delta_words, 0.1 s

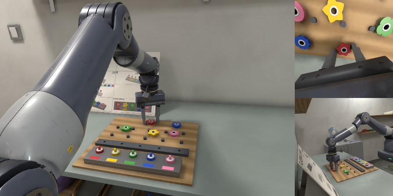R -4 393 765, 0 100 1, -99 0 -16, 45. Base. Camera 417, -2 36 93, 100 5 0

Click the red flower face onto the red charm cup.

R right 0 close 40 B500500500
